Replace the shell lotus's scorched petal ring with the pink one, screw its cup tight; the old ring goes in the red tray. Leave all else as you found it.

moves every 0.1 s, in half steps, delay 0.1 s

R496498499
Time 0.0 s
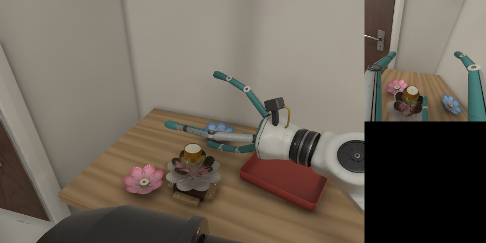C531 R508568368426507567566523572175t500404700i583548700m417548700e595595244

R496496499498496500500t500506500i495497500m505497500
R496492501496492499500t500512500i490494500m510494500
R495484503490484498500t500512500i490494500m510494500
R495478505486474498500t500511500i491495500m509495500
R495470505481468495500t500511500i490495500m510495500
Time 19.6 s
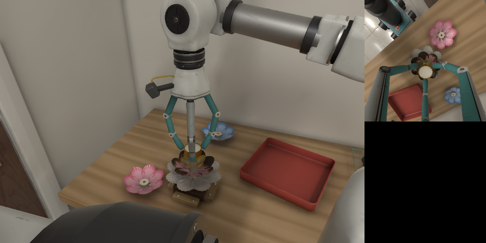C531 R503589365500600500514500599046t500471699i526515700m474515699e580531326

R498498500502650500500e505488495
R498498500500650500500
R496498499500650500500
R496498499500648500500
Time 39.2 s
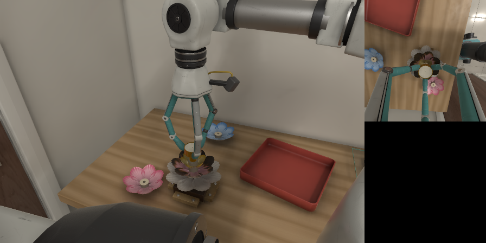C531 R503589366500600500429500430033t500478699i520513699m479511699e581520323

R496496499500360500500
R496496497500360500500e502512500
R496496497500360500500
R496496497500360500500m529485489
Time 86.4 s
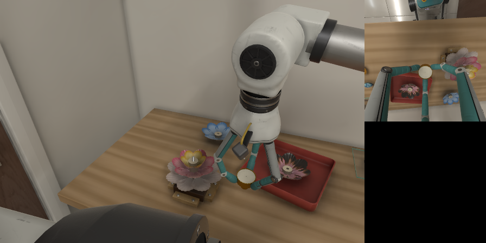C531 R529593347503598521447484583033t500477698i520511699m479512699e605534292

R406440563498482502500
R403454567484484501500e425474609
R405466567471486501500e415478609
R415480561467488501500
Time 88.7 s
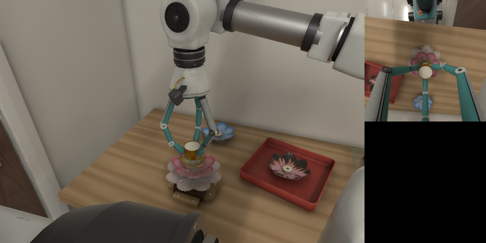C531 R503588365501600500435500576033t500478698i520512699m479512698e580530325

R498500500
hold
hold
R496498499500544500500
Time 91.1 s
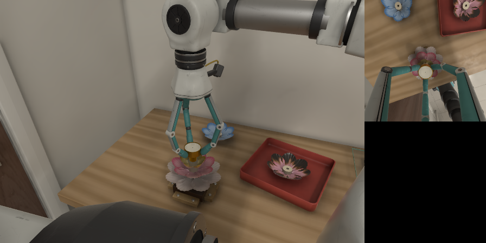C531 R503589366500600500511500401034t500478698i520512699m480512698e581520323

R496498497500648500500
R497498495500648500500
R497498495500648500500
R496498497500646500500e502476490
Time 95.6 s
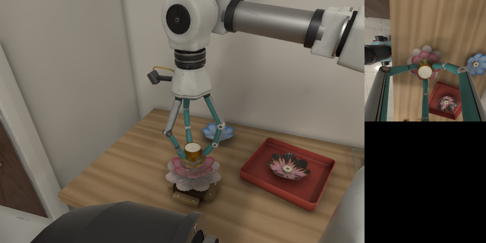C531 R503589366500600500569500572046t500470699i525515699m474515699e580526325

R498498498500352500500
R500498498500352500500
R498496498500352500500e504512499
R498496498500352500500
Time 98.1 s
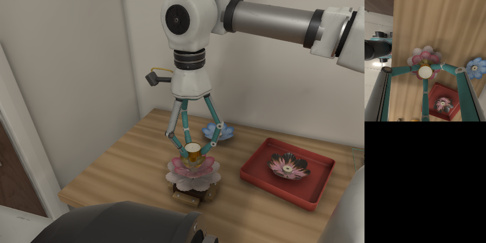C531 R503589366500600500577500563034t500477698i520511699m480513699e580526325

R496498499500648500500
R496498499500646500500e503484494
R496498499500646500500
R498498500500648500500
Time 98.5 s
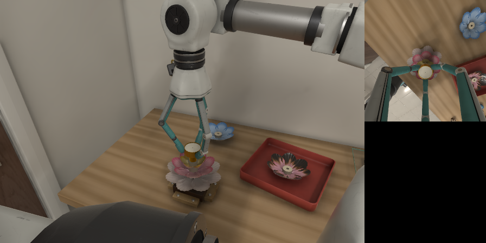C531 R503589366500600500599500487034t500478698i520512699m480513699e580524324

R498498500500648500500
R498498500500648500500
R498498498500648500500
R498498498500648500500m525482490e503482492
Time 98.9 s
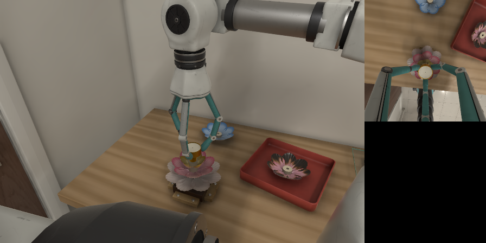C531 R503589366500600500558500419034t500477698i520512699m480513699e580522324

R498498498502648500500
R498498500502648500500
R498498500500648500500
R498498500500648500500
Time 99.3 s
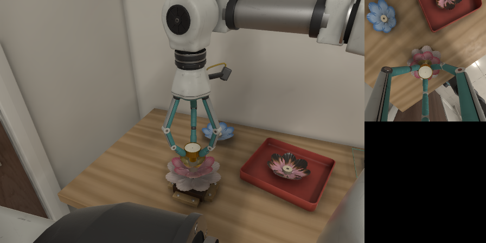C531 R503589366500600500480500402034t500477698i520511699m479512699e580519323

R498498498500648500500e501480492
R498498498500648500500
R496498497500648500500
R496498497500648500500e502476490
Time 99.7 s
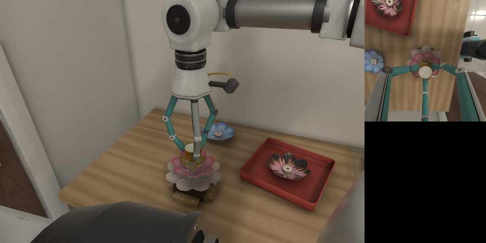C531 R503589366500600500415500448034t500477698i520511699m479512699e580515322

R498498498500648500500
R498498500500622500500
R498498500500580500500
R498498500
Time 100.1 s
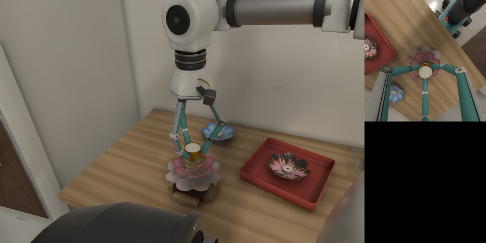C531 R503589366500600500402500521034t500477698i520511699m479512699e580511321

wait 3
Rt500513497i480490493m519486493
Rt500505499i493497498m507495498
Rt500499500i501500500m499500500
Rt500499500i501501500m499501500
Rt500498500i501501500m499501500
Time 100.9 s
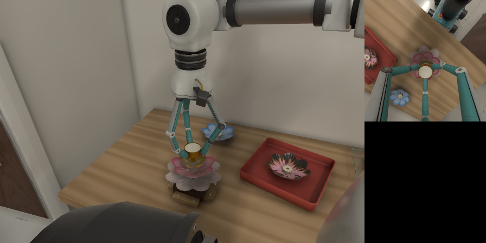C531 R503589366500600500405500531037t500476698i522512699m478513699e580511321

Rt500498500i501501500m498501500
Ri501501500
hold
R496498497500492500500i502501500m499500500
R496498497500454500500t500498500
R498498500500410500500t500498501i502501500m499501500
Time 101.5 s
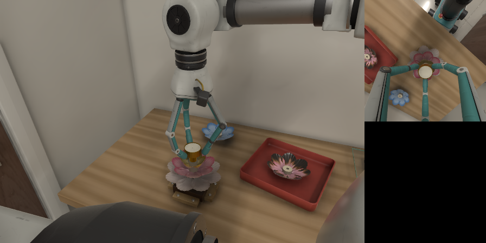C531 R503589366500600500404500529042t500473698i524514699m476514699e580511321

R498498500500376500500t500498501m499501500
R498498502500360498500e506520503
R498498500500356498500t500499500
R496498499502354498500
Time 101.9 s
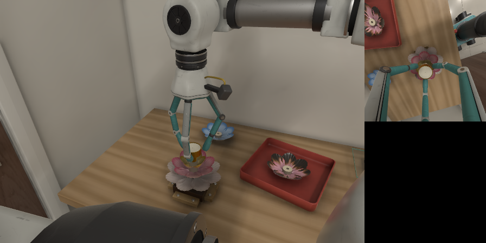C531 R503589366500600500407500464046t500471699i525515699m475515699e580514322

R496498499500352500500
R496498499500352500500
R498498502500352500500
R496498499500352500500e504520503
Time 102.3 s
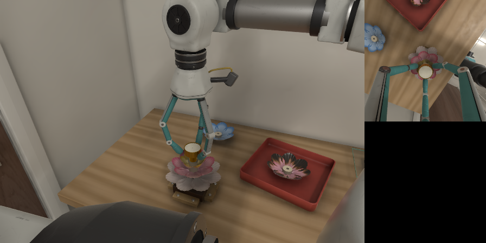C531 R503589366500600500462500407046t500470699i525515699m475515699e580517323

R496498499500352500500
R496498499500354500500
R496498497502354500500
R496498497502354500500
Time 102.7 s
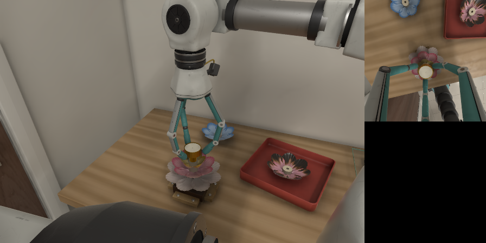C531 R503589366500600500542500409046t500470699i525515699m475515699e580521323

R496496497502352500500e504518501
R496498497500352498500
R496498497500352498500
R496498497500352498500
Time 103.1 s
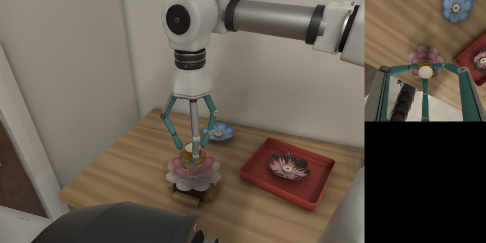C531 R503589366500600500595500469046t500470699i525515699m475515699e581524324

R496498497500352500500e504512499
R498498498500352500500
R498498498500354500500
R498498498500354500500
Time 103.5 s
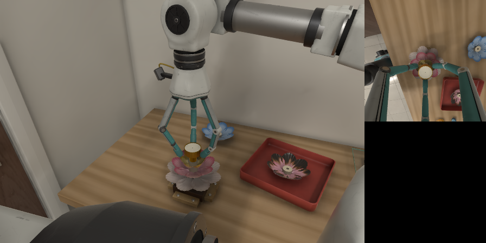C531 R503589366500600500588500548046t500470699i525515699m475515699e580526325

R498498498500352500500
R498498498500352500500
R498498498500352498500
R498498498500352498500e502510500
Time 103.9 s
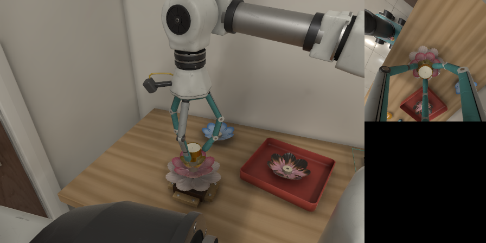C531 R503589366500600500525500597046t500470699i525515699m475515699e581528325

R498498498500352500500
R498498498500360500500
R498498498500398500500
hold
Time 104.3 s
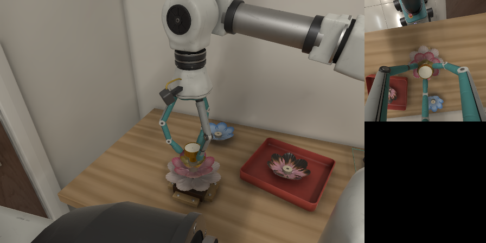C531 R503589366500600500448500585046t500470699i525515699m475515699e581530325

hold
Rt500502500i499499500m502499500
R498498500t500508500i494496500m507496500
Rt500501500i498499500m502499500
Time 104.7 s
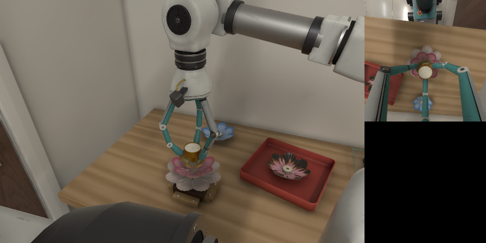C531 R503589366500600500435500576044t500472699i525514699m476514699e581531325

Rt500508498i489494497m510494497
Rt500514495i481489493m519489493
Rt500519494i475486491m525485491
R498496498500506500500t500518494i474486490m526485490
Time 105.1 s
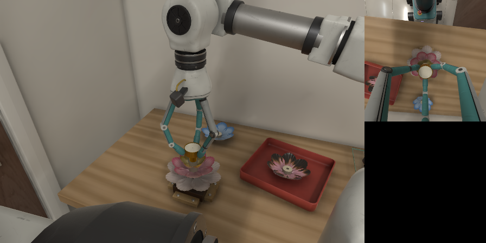C531 R503589366500600500435500576034t500477698i521512698m479512699e581531325

R496496497500544500500
R496496497500590500500e503490496
R496496497500624500500
R496498499500640500500
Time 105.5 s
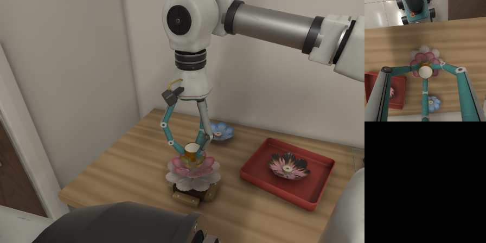C531 R503589366500600500458500591034t500478698i520511698m480512698e581531325

R496498499500646500500
R496498499500648500500
R496498499500648500500e501484496
R496498499500648500500
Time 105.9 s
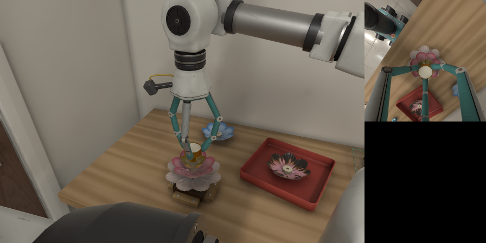C531 R503589366500600500536500593033t500478698i520511698m479512698e581529325

R496498499500648500500
R496498499500648500500
R496498499500648500500
R496498499500646500500
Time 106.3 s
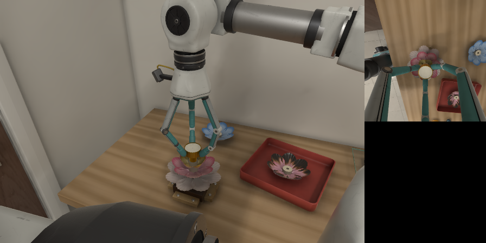C531 R503590366500600500593500537033t500478698i520511698m480512698e580526325

R496498499500646500500e503484494
R496498499500648500500i473487490m526485490
R498498500500648500500
R498498500502648500500
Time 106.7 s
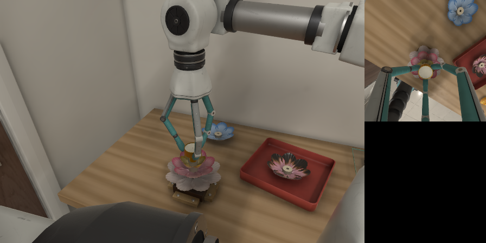C531 R503590366500600500591500458033t500478698i521511698m480513698e580524324

R498498500502648500500
R498498500500648500500e503482492
R498498500500648500500
R498498500500648500500
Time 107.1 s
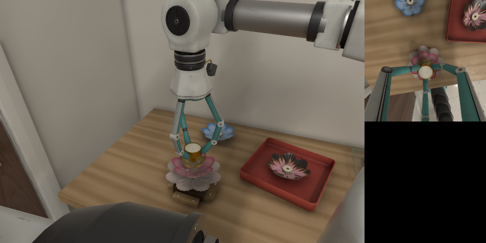C531 R503590366500600500531500405033t500478698i521511698m480513698e580521324

R498498498500648500500
R498498498500648500500
R498498498500648500500t500516495i473488490e504480490
R498498498500648500500
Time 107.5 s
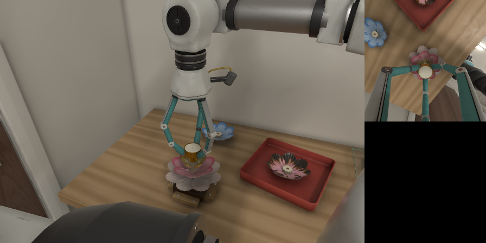C531 R503590366500600500451500413033t500478698i521511698m480512698e580518323

R496498497500646500500
R496498497500646500500
R496498497500648500500
R496498497500640500500e499478494
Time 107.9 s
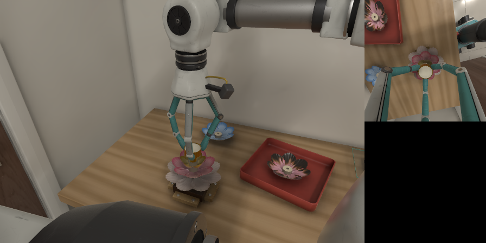C531 R503590366500600500403500476033t500478698i520511698m480512698e580515322

R496498497500602500500
R498498498500558498500
hold
hold
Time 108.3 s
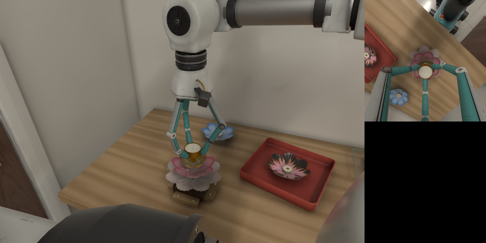C531 R503590366500600500404500529033t500478698i520512698m479512698e580511321

R496498499500502500500
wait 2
Rt500508498i486494496m514493496
Rt500501500i500500501m500500501
Rt500499500i501500500m499500500
Rt500499500i501501500m499501500
Rt500499499i501501499m499501499
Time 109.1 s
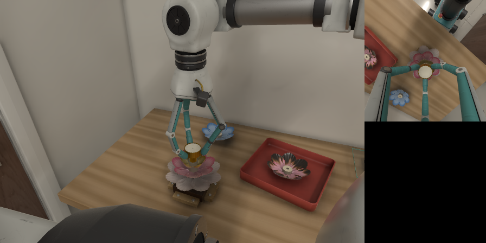C531 R503590366500600500405500531038t500475698i522512699m477513699e579511321

Rt500499500
R498498498t500499500
hold
R498498498500476500500i501501500m499501500
R498498500500432500500t500498501i502502501m498501501
R498498500500390500500t500497501m498501501
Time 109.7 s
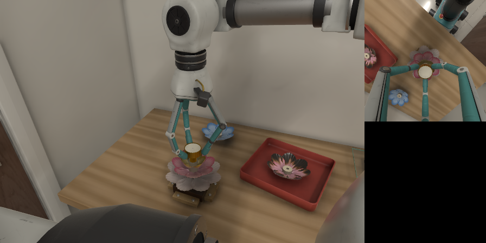C531 R503590366500600500403500525041t500474698i523513698m476514698e580511321

R498498500500366500500i502501501m498501501
R498496500500356498500e506522503
R496498499500354498500
R496496499500352498500t500499501
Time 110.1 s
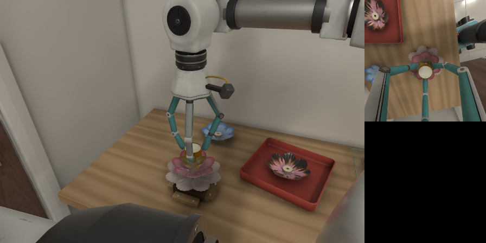C531 R503590366500600500411500455046t500471699i525515699m475515699e580515322

R496498499500352500500
R498498502500352500500
R498498500500354500500e506520501
R496498497500354500500
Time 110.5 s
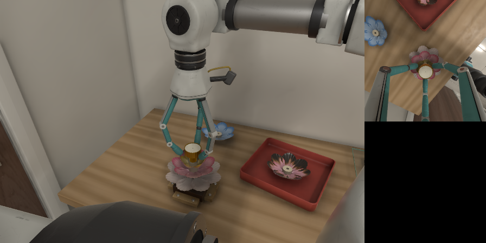C531 R503590366500600500472500404046t500470700i525515699m474515700e580519323

R494498497500354500500
R496498497500352500500
R496498497500352500500e504516501
R496498499502352500500
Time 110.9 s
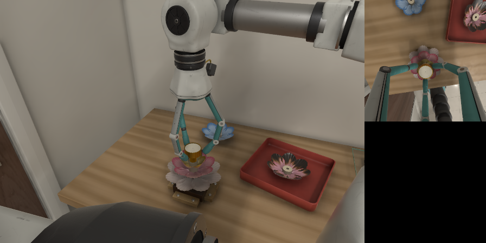C531 R503590366500600500551500414046t500470700i525515699m474515700e580522324

R496498497500352500500
R496498497500352500500
R498498498500352500500
R498498498500354500500
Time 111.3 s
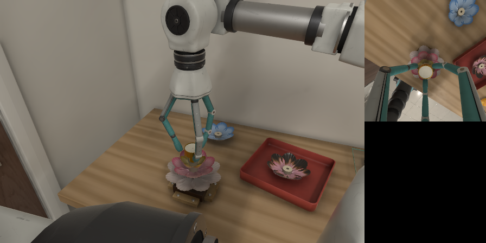C531 R503589366500600500598500479046t500470700i525515699m474515700e580524324

R498498498500354500500e504514499
R498498498500352500500
R496498497500352500500
R496498497500352500500
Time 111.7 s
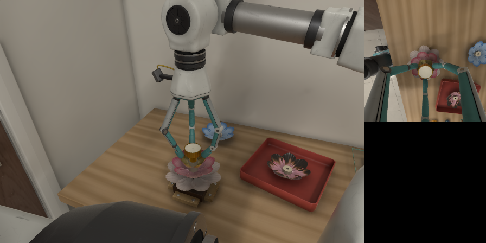C531 R503589366500600500582500557046t500470700i525515699m474515700e581526325

R498498498500352500500
R498498498500352500500e504512499
R498498498500352500500
R498498500502354500500
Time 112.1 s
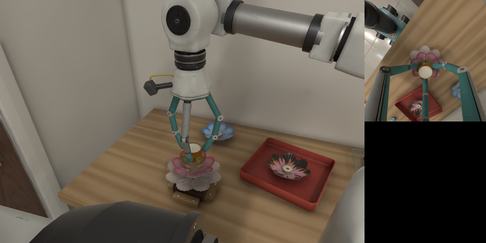C531 R503590366500600500514500599046t500470700i525515699m474515700e581529325

R498496500502354500500
R498498500500378500500
R498498498500420498500
hold
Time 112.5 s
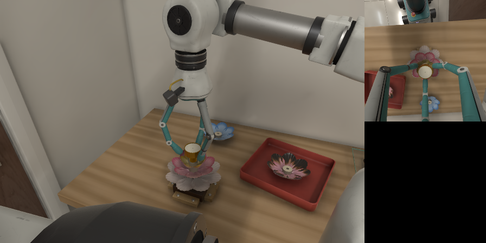C531 R503589366499600500443500582046t500470700i525515699m474515700e581531325

hold
Rt500506500i496498500m505497500
Ri491495500m509495500
R498498500t500506500i496498500m504497500
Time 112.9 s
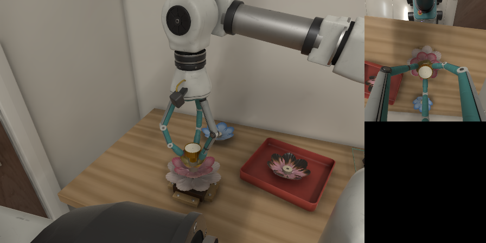C531 R503589366500600500435500576040t500474700i523513699m477513700e581531325

Rt500506500i501500500m499500500
Rt500509497i490494496m511494496
Rt500516494i479488492m522487492
Rt500522492i470483489m530483488
Ri471484489
R496496497500524500500i472484489m528484489
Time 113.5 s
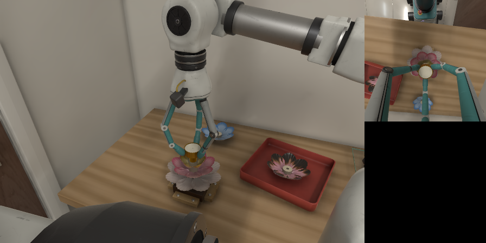C531 R503590366500600500435500576034t500478699i521512699m480512699e581531325

R496496497500566500500e503490496
R496498497500606500500
R496498497500628500500
R496498497500638500500
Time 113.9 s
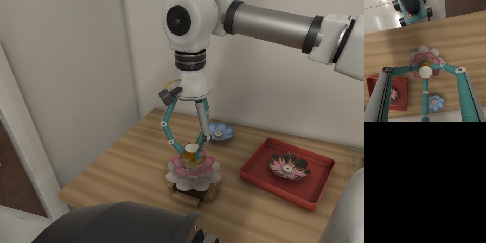C531 R503590366500600500466500594033t500478699i521512699m480512699e581530325

R496498499500640500500
R496498499500642500500
R496498499500642500500e505490495
R496498499500644500500
